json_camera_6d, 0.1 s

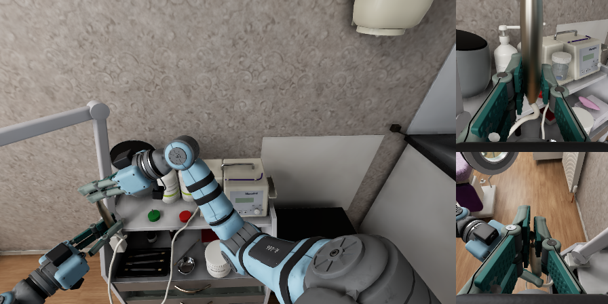R -303 87 495, -91 38 18, -5 -53 85, 4. L -300 190 573, 50 -49 71, 86 29 -41, 17. Camera 1443, 0 -81 -59
{"right": {"position": [-0.303, 0.087, 0.495], "rotation": [-0.414, -0.763, -0.496, -0.049, -0.526, 0.849], "gripper": 0.004}, "left": {"position": [-0.300, 0.190, 0.573], "rotation": [0.005, -0.820, -0.573, 0.864, 0.292, -0.410], "gripper": 0.017}}

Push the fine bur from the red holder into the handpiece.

{"right": {"position": [-0.303, 0.088, 0.495], "rotation": [-0.414, -0.763, -0.496, -0.048, -0.526, 0.849], "gripper": 0.000}, "left": {"position": [-0.300, 0.190, 0.572], "rotation": [0.005, -0.818, -0.575, 0.864, 0.293, -0.410], "gripper": 0.000}}
